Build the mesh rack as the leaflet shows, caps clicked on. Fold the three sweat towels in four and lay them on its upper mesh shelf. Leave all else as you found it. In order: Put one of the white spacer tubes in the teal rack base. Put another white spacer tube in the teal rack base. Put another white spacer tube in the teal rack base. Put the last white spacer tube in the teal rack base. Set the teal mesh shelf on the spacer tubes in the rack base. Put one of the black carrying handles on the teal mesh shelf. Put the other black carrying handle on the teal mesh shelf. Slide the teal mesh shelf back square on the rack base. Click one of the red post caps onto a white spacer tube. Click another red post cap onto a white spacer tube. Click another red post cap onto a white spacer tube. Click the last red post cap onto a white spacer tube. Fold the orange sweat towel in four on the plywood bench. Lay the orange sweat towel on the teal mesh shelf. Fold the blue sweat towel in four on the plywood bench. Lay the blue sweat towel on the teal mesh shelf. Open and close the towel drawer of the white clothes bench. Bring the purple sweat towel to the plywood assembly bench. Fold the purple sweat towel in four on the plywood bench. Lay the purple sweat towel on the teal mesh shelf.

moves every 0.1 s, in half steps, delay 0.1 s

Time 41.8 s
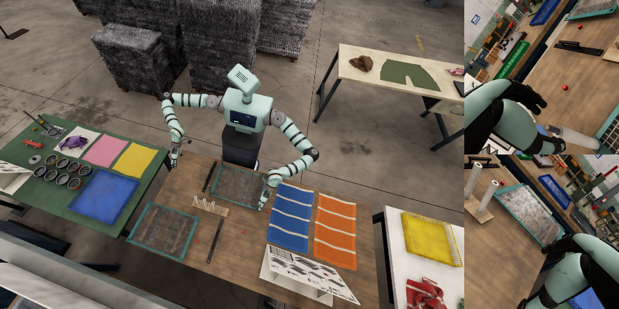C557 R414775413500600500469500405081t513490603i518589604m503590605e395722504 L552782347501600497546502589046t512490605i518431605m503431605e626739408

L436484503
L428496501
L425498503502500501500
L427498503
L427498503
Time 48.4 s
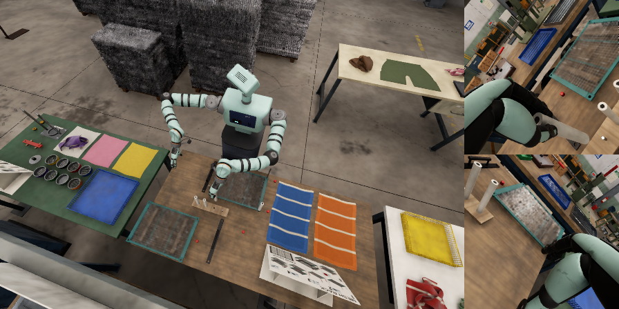C557 R414775413500600500469500405081t513490603i518589604m503590605e395722504 L481758351500600499549501587010t512472604i518451605m504449605e561730395

L564472538502514501500
L564474538503514499500
L564474538503514499500t503481493
L563478540503514499500
L565480541501516498500
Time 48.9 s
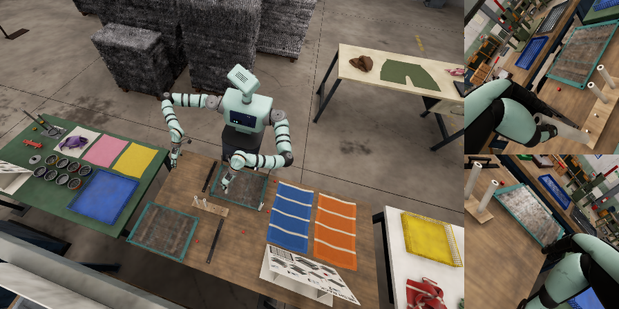C557 R414775413500600500469500405081t513490603i518589604m503590605e395722505 L498751361500600500560501580010t512472604i518451605m504449605e581728392

L568486540501516498500
L568490540502514501500
L568496540502514501500
L568498540503516499500
L568498540503516499500
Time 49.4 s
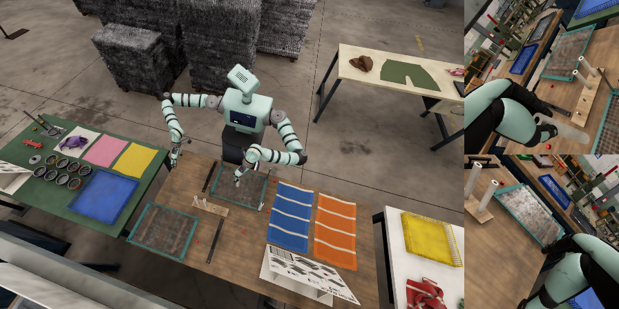C557 R414775413500600500469500405081t513490603i518589604m503590605e395722505 L516748372500600499571501570010t512472604i518451605m504449605e602728395

L567500542503516499500
L567500542503516499500
L568500540502514501500
L568500540502514501500
L567500542501516498500e563498547
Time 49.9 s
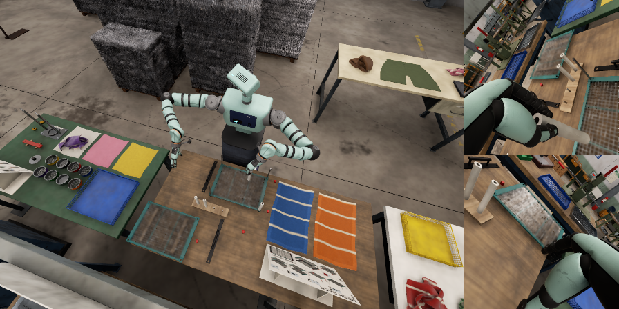C557 R414775413500600500469500405081t513490603i518589604m503590605e395722504 L534748383499600499581501559009t513472604i518451605m504449605e622727404

L565500541501516498500
L566500539503516499500
L568502540502514501500
L566500539502514501500
L557500535503512499500
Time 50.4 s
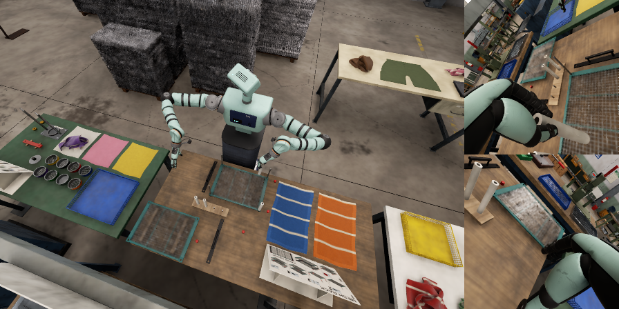C557 R414775413500600500469500405081t513490603i518589604m503590605e395721504 L552749394499600499588501547010t513472604i518451605m504449605e641724421

L545500528501510498500e534458567
L539498526500510500500e526470561
L544500530502512501500e528526547
L558500538503514499500e530580537
L559508534501512498500
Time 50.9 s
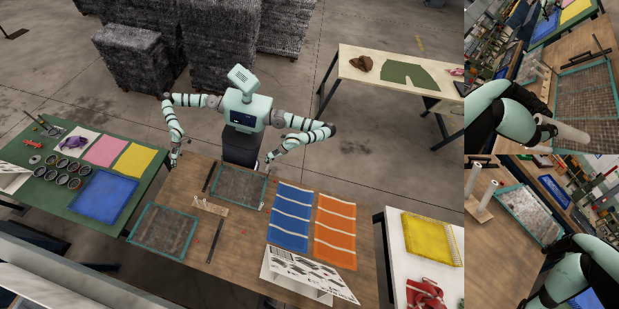C557 R414775413500600500469500405081t513490603i518589604m503590605e395722504 L565749402500600500593500536009t513472604i518451605m504449605e651718439

L547518527500508500500
L530520517500506500500
L513518510
L504510506
Lt503481493i499511495m500508496
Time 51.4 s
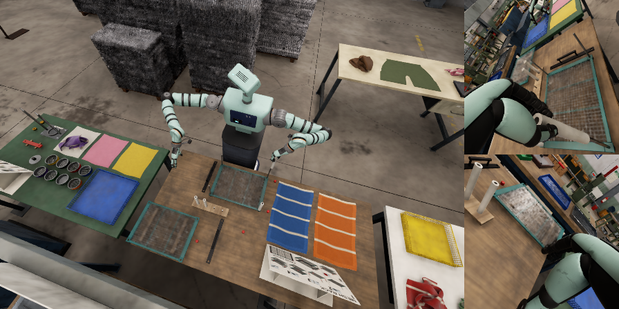C557 R415775413500600500469500405081t513490603i518589604m503590605e395722504 L574754407499600500595501531009t513472604i518452605m504449605e655737446

hold
hold
hold
hold
L499498502
L497498501
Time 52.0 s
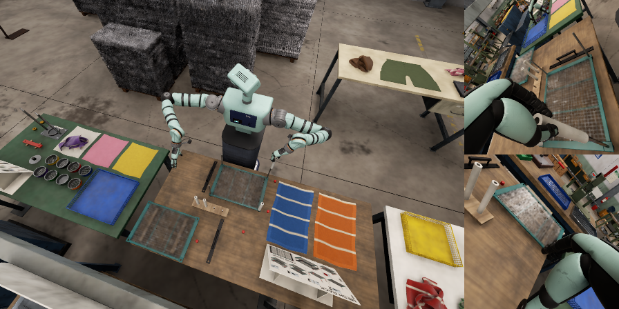C557 R415775413500600500469500405081t513490603i518589604m503590605e395722504 L574754407500600500595500531009t514473604i517451605m503450605e655737446

hold
hold
hold
L501498503
L499500502
L497502501499500497500t501481493i500511496
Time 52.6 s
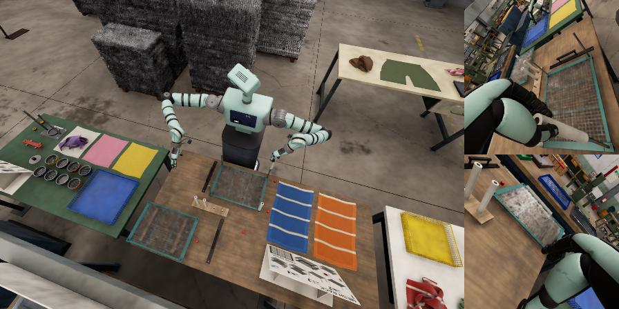C557 R415775413500600500469500405081t513490603i518589604m503590605e395722504 L574755407500600500595500531009t514473604i517451605m503450605e655737446

L497504503
L497504503498500499500
L497506503498500499500
L497506503
L499506502
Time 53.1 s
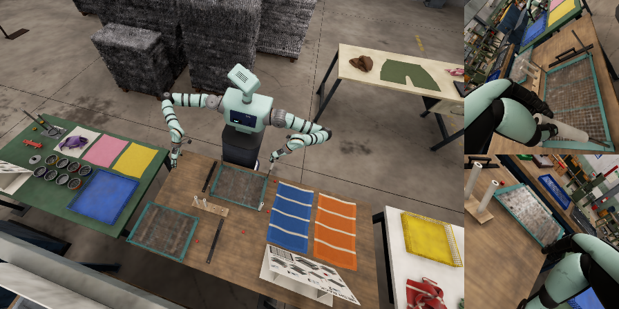C557 R414775413500600500469500405081t513490603i518589604m503590605e395722504 L573757407501600499595499531008t513472604i519453605m503449605e655736446

L501508503498500499500
L501508503
L501506503
L501506503
L501506503
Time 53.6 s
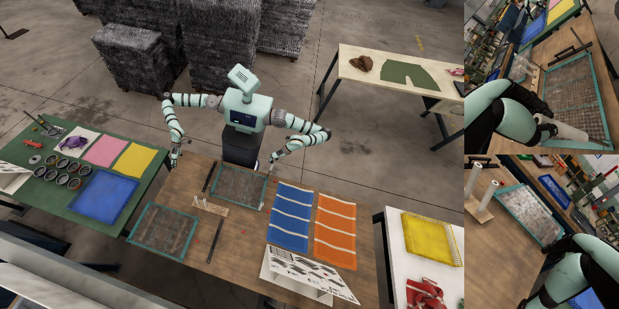C557 R414775413500600500469500405081t513490603i518589604m503590605e395722504 L573759407502600498595499531008t513472604i519453605m503449605e655738446

L501506503t501482493i498508497
L499506502
L499504502t500483494
L501502503t500488496i499506498m500507497
hold
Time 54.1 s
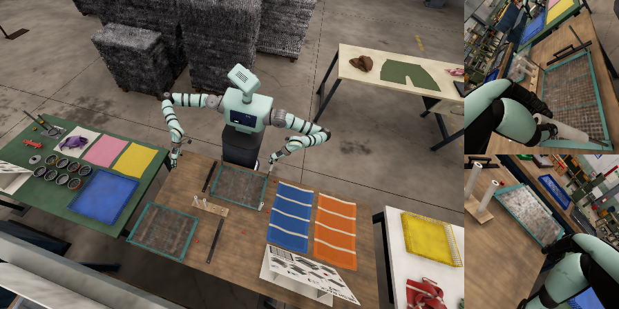C557 R414775413500600500469500405081t513490603i518589604m503590605e395722504 L573762407502600498595499531008t513472604i518452605m503449605e655739446

L501498503
hold
hold
L502506501
L501516503
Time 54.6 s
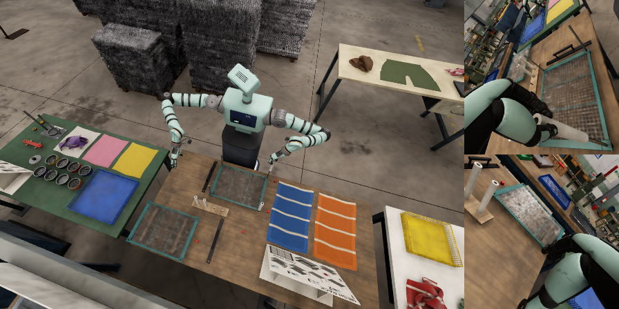C557 R414775413500600500469500405081t513490603i518589604m503590605e395722504 L573762407502600498595499531009t513472604i518452605m502449605e655740447

L501528503
L501536503
L499542502
L499544502t500487496i499507498
L501544503t500486495i499508497e493540510
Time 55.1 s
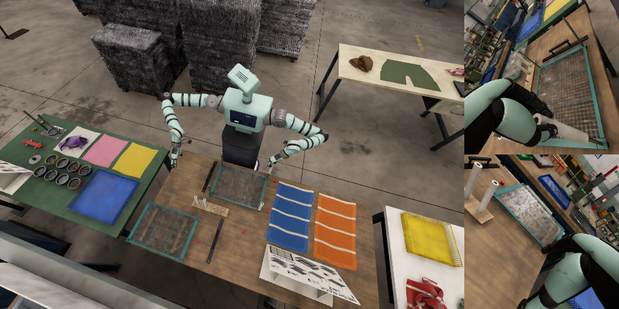C557 R414775413500600500469500405081t513490603i518589604m503590605e395722504 L572772407501600498595499531009t513472604i518452605m502449605e655746449

L501544503t500484494i499509496m501508496
L502546501t499488496i500506497m501507497
L502544501t500487496i500506498
L501538503
L499530502
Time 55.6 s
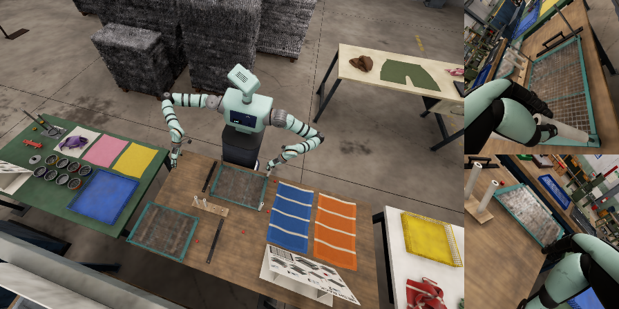C557 R414775413500600500469500405081t513490603i518589604m503590605e395722504 L573786407502600498595499531009t512472604i518452605m502449605e653756453

L500520500t500488496
L502510501i499505498
Lt500485495i499506498
Lt500487496i499505498
hold
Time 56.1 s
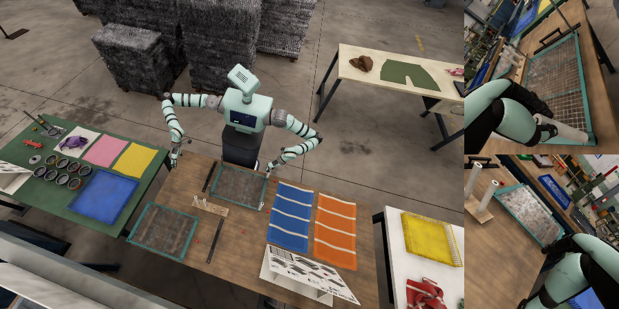C557 R414775413500600500469500405081t513490603i518589604m503590605e395722504 L573790407502600498595499531009t512472604i518452605m502449605e652760455

hold
L499498502
L499500502
L502502501
L502506501e494512504
L499506502
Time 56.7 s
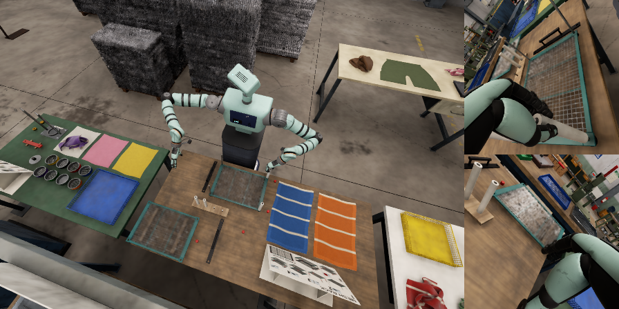C557 R414775413500600500469500405081t513490603i518589604m503590605e395722504 L573790407502600498595499531009t513472604i518452605m502449605e652760455

L499506502
L502508501
L502508501
L499508502
L499508502
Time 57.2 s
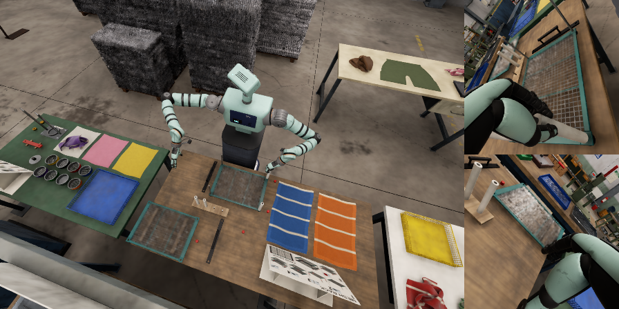C557 R414775413500600500469500405081t513490603i518589604m503590605e395722504 L573793407502600498595499531009t513472604i518452605m502449605e651763456

L502506501
L502504501
L499502502
hold
L502500501
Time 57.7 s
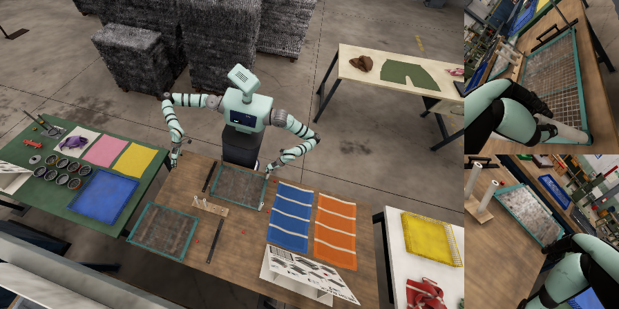C557 R414775413500600500469500405081t513490603i518589604m503590605e395722504 L573795407502600498595499531009t512472604i518452605m502449605e651765457

Lt499486495i499506498
Lt499485495i499507498m501508497
Lt499484494i499508497m502509496
Lt500482493i499509496
Lt500491497i499505498m501505498
Lt501500500i500499500m499500500
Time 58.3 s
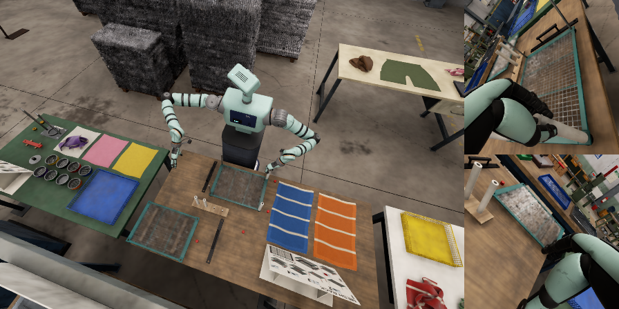C557 R414775413500600500469500405081t513490603i518589604m503590605e395722504 L573796407502600498595499531008t512472604i518453605m504449605e651765457

Lt500501500i500498500m499499500
Lt500501500i500498500m499498500
Lt500502500i500498500m499498500
Lt500502500i500497500m500497500
Lt500508500i500489500m500492500
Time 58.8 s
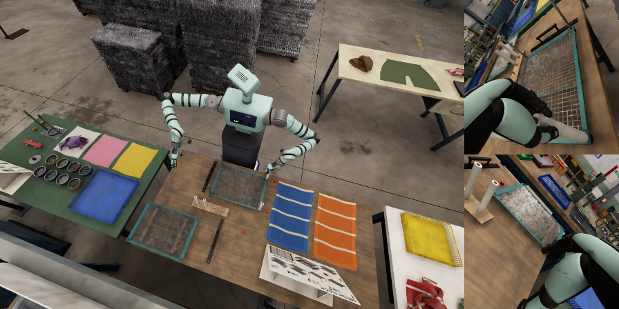C557 R414775413500600500469500405081t513490603i518589604m503590605e395722504 L573796407502600498595499531014t512475605i518450605m502446605e651765457

Lt500513500i499482500m501487500
Lt500513500i500484500m501487500
Lm501492500
Li500497500
hold
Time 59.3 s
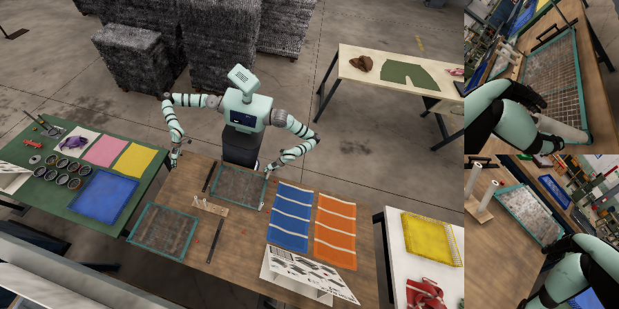C557 R414775413500600500469500405081t513490603i518589604m503590605e395722504 L573796407502600498595499531044t512489605i518431605m503432605e651765457

hold
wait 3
R508498492t500505501i500495501m500494500 L499486502
R516498478500498500500t500511501i500489501m500489500 L499474502
R523500462500494500500t500511501i500488501m500488500 L501458503
R530502450500494500500t500512500i500489500m500488500 L502446501e509466480
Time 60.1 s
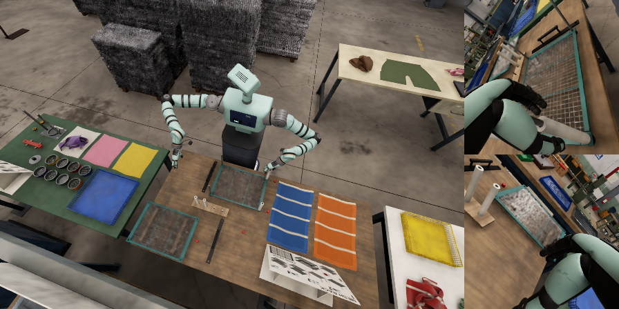C557 R417775409500600500470500405072t513497605i518581606m503582605e395723501 L573792407502600498595499531045t512490605i518431605m503432605e651763456

R537502444500494500500t500511500i500490500m500489500 L502440501e511462481
R539500440499492502500t500509500i500495500m500497500 L500438500e511454479
R539498440497492501500t500501500i500500499m500499500 L497436497500498500500e506452472
R539500440498494499500t500502500i500499500m500499500 L492440488500494500500
R538502442498494499500t501514498i500490499m500493499 L486456477502486501500
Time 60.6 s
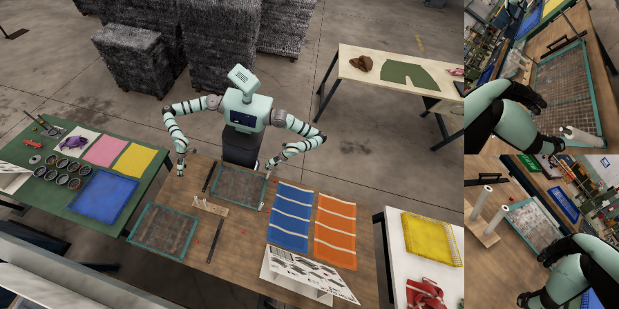C557 R427776393500600501477501403051t513508605i518571605m503572605e397731484 L572775406502600498595499532045t512490605i518431605m503432605e654751450

R539500440497492501500t500501500i500497500m500498500 L479472467501480503500
R537500440499492502500t500506500i500495500m500497500 L476480464499478502500
R536502441500494500500t499494500i500504500m500501500 L477482462499478502500
R538500442498494499500t500496500 L475482463499478502500
R539498440498492499500i500503500 L475482463499478502500e480486456
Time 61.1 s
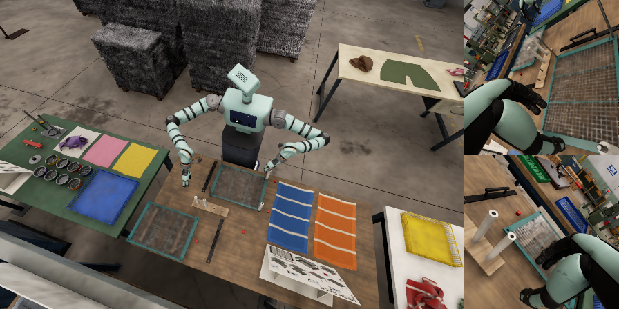C557 R437777375500600501483501401042t513513604i518567605m503568605e406736466 L566769396502600499587499549045t512490605i518431605m503432605e652740438

R539500440498492499500 L476480464499478502500e477494457
R538504442497494501500 L476480464499480502500e473498456
R534514447497494501500 L475482463499480502500
R528528455498494499500 L475482463499478502500
R515546476 L476480466500478500500
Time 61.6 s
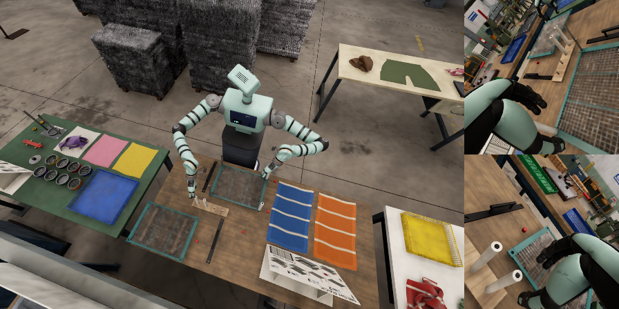C557 R447780359500600501490501401046t513510604i518569605m503569605e418739451 L559765385501600500575500566045t512490605i518431605m503432605e645737426

R504560495 L476482466500480500500
R498556504 L478482471499482502500
R496546505 L481486479497484501500
R498532504 L488490486498490499500
R501520503 L493492491500494500500
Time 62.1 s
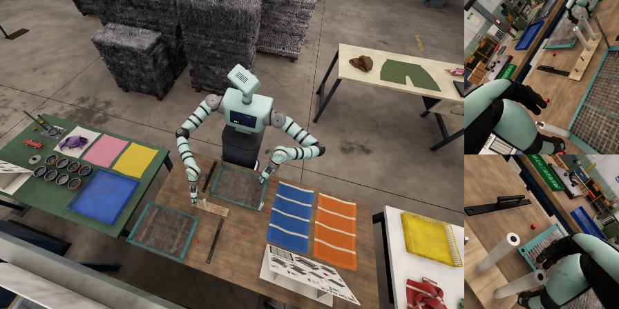C557 R448795356500600500491500400046t513510604i518569605m503569605e423747449 L553761376500600500562500578045t512490605i518431605m503432605e637736416

hold
hold
hold
hold
R498498504
R498496506
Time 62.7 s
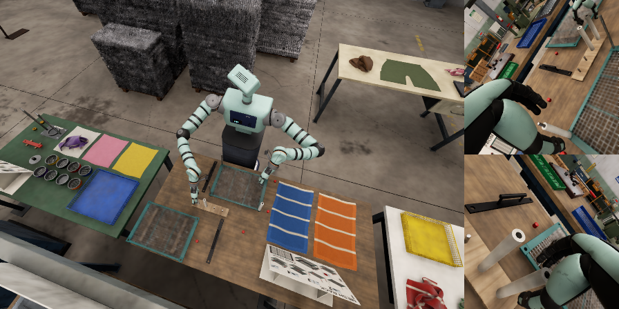C557 R449797356500600500491500400046t513510604i518569605m503569605e423749449 L553761375500600500561500580045t512490605i518431605m503432605e635736415

L498496504
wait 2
Rt500503500i500498500m500498500
Rt500506500i500495500m500495500
Ri500495500
Rt500505500i500495500m500495500
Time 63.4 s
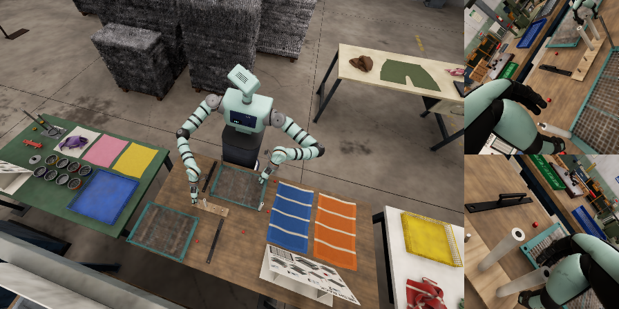C557 R448797357500600500491500400042t513512604i518567605m503567605e423749449 L553760375500600500561500579045t512490605i518431605m503432605e635736415

Rt500504500i500495500m500496500
Rt500504500i500495500m500496500
Rt500504500i500495500m500496500
Rt500504500i500495500m500496500
Rt500504500i500495500m500496500
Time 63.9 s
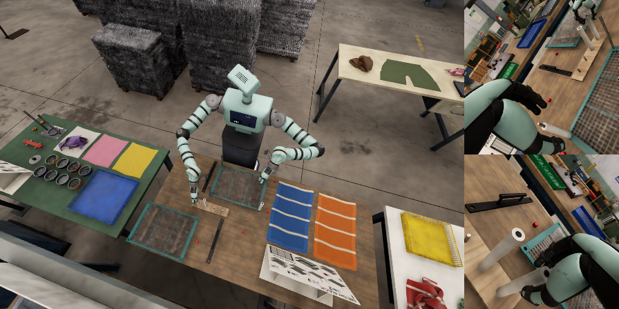C557 R448797357500600500491500400028t513519604i518559605m504560605e423749449 L553760375500600500561500579045t512490605i518431605m503432605e635736415

Rt500504500i500495500m500496500
Rt500504500i500495500m500496500
Rt500504500i500495500m500496500
Rt499504500i500495500m500496500
Rt499505500i500495500m500496500
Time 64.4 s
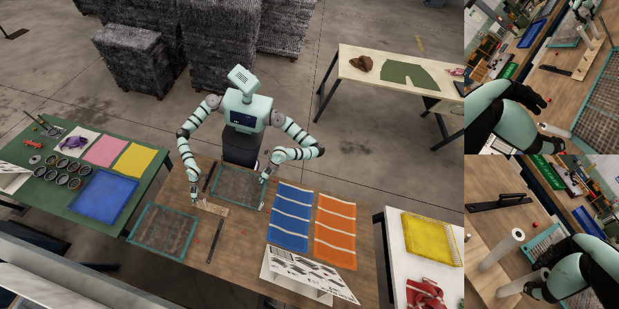C557 R448797357500600500491500400016t513524605i518552605m504554605e423749449 L553760375500600500561500580045t512490605i518431605m503432605e635736415

Rt500501500i500495500m500495500
Rt501504499i500498499m500499500
Rt501512496i499494497m500498498
Rt502519493i499491496m500496498
Rt502519493i499490496m500494497
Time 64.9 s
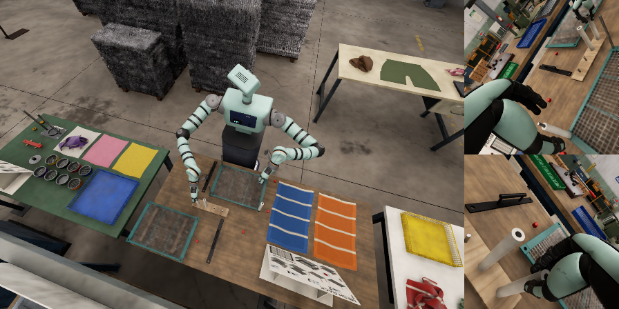C557 R448797357500600500491500400011t513527605i518547605m503552605e423749449 L553760375500600500561500580045t512490605i518431605m503432605e635736415

Rm500492497
Rt501516494
Ri500491496
hold
R498496504
hold
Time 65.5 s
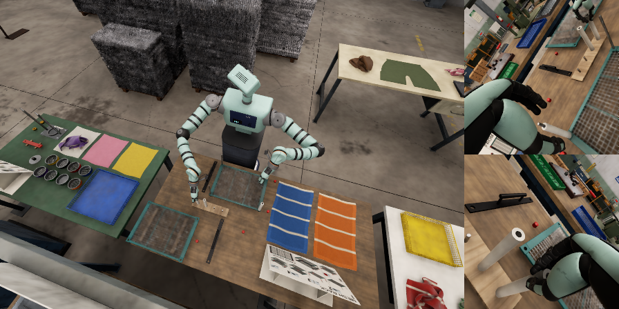C557 R448797357500600500491500400007t513529604i518545604m502552605e423749449 L553760375500600500561500579045t512490605i518431605m503432605e635736415

R500490504i499493497m501491496
R501478503
R501462503
R501444503
R499430502
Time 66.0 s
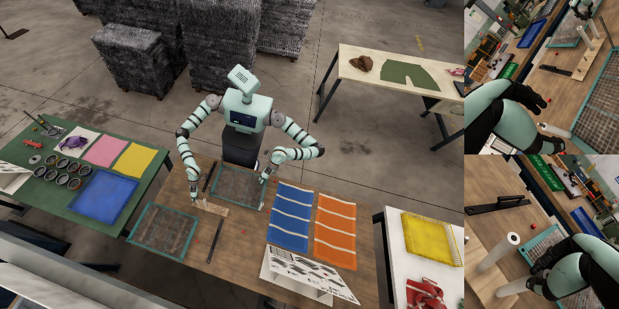C557 R448793357500600500491500400007t513529604i518545604m502552605e422747449 L553760375500600500561500579045t512490605i518431605m503432605e635736415

R498424504
R498422504
R499422502e501456492
R502422505e501454494
R504424511500498500500
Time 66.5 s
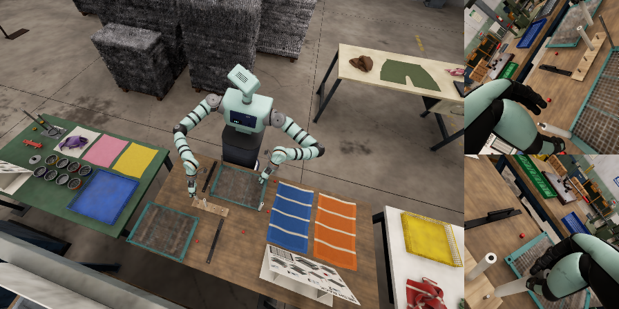C557 R448773357500600500491500400007t513529604i518545604m502552605e420736448 L553760375500600500561500579045t512490605i518431605m503432605e635736415

R508432521500492500500
R516440538500486500500
R524452552500480500500
R529462560500478500500t500516494i499493498m502490496
R531468565502476501500
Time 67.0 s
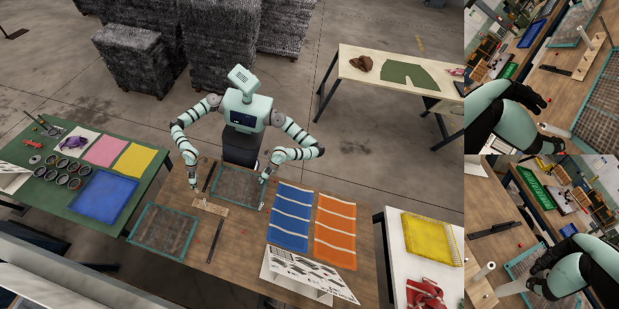C557 R452756364500600500501500400007t513529604i518545604m502552605e416728451 L553761375500600500561500579045t512490605i518431605m503432605e635736415

R531470565502474501500
R532474566501474498500 L499498502
R534482567501474498500
R534490567503474499500
R534494569503474499500
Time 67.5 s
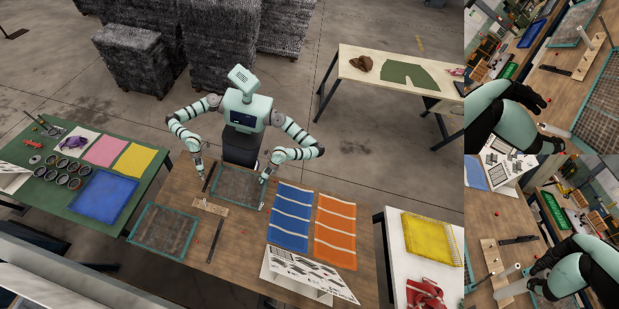C557 R461749382499600499524499403007t512529604i517544604m504553606e409725460 L553761375500600500561500579045t512490605i518431605m503432605e635736415

R534498569503474499500
R534500569501474498500
R534500569501474498500
R534500569502474501500
R534500569502474501500
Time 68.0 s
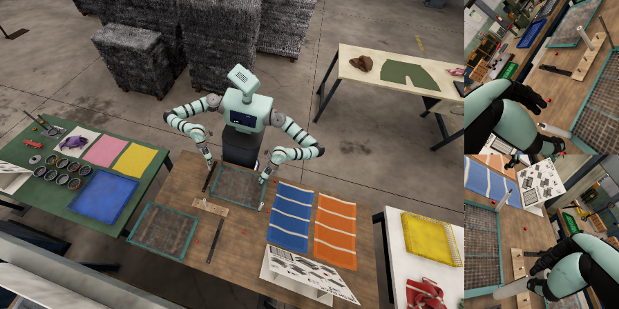C557 R470749400500600499547500412007t512529604i517544604m504553606e405724467 L553761375500600500561500579045t512490605i518431605m503432605e635736415

R534500569501474498500
R535500570501474498500t503516494i500495497m500489494
R534500569503472499500
R536500568503472499500
R536500568501474498500e499510502
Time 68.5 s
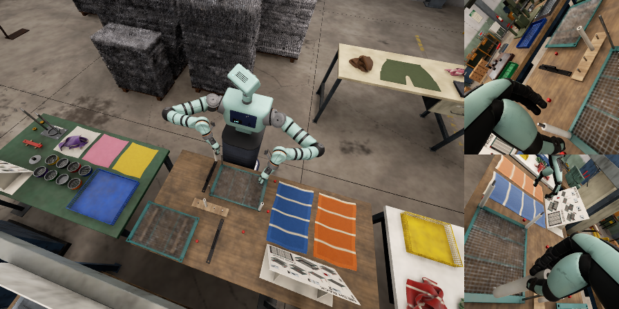C557 R480749419499600500568500426007t512529604i518544604m504553605e402724471 L553761375500600500561500579045t512490605i518431605m503432605e635736415

R531506564501476498500
R523516549503482499500
R516522533503488499500
R509520519500492500500
R504512511500496500500
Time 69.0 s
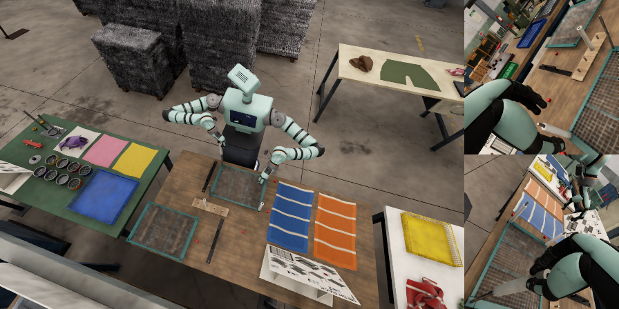C557 R487753433500600500580500441007t513529604i518544604m504552605e402727472 L553761375500600500561500579045t512490605i518431605m503432605e635736415

hold
R501498503
hold
Ri499496499m500489495
hold
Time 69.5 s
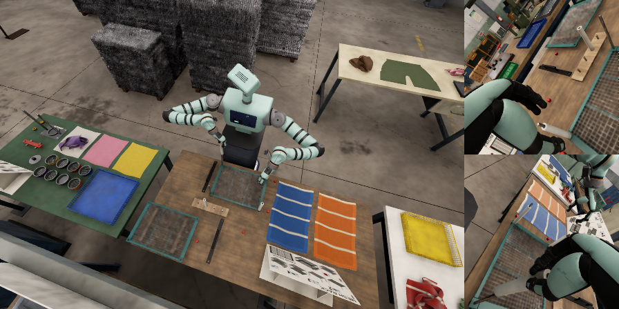C557 R488755434500600500581500442007t513529604i518544604m504552605e402728472 L553761375500600500561500579045t512490605i518431605m503432605e635736415

hold
R502498501
hold
hold
R499496502
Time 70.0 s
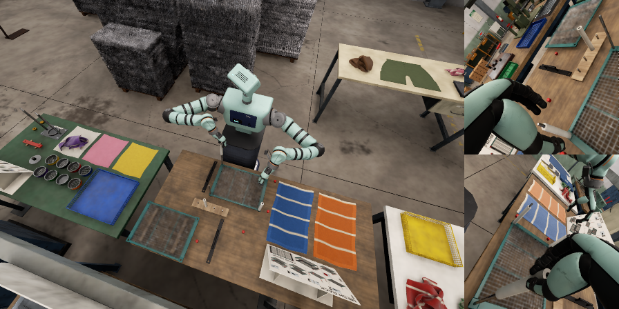C557 R488755434500600500581500442007t513529604i518545604m504552605e402728472 L553761375500600500561500580045t512490605i518431605m503432605e635736415

hold
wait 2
R500500504498500499500
R500504504
R500504504497500501500
R500506504
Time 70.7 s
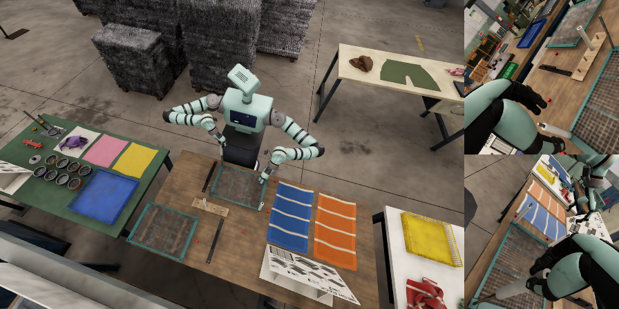C557 R488755434500600499581500442007t513529604i518545604m504552605e402729472 L553761375500600500561500579045t512490605i518431605m503432605e635736415

R498508504
R499508502
R501506503
R501506503
R499508502
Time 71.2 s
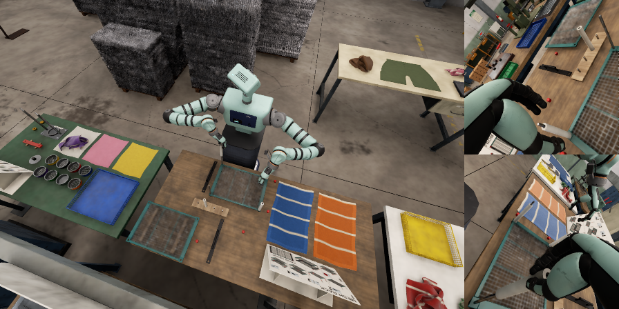C557 R488758434500600499581500442007t513529604i518545604m504552605e402730473 L553761375500600500561500580045t512490605i518431605m503432605e635736415

R499508502
R501508503
R501506503
R499504502
R499502502
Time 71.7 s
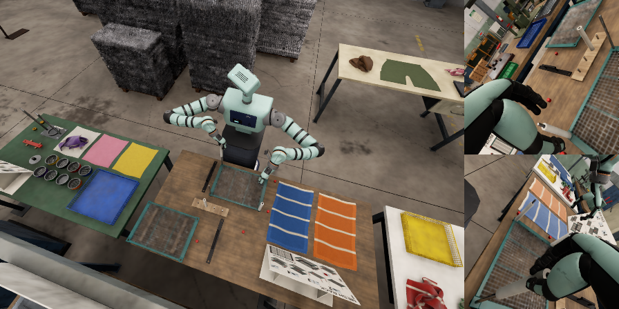C557 R488761434500600499581499442007t513529604i518545604m504552605e402732473 L553761375500600500561500579045t512490605i518431605m503432605e635736415

R500500504
hold
R499498502
hold
hold
R501506503
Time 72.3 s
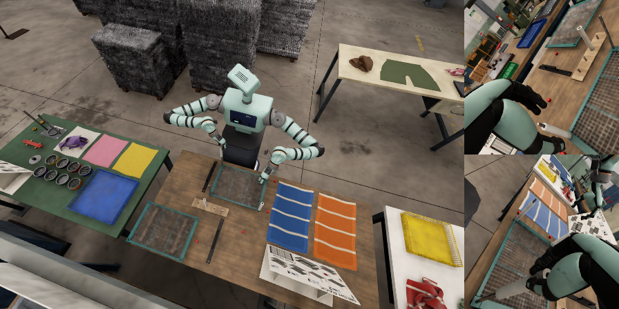C557 R488762434500600499581500442007t513529604i518545604m504552605e401733473 L553761375500600500561500580045t512490605i518431605m503432605e635736415

R501516503e503534499
R501526503e511574496
R499536502e517598501
R499542502e518592510
R501544503e513570516
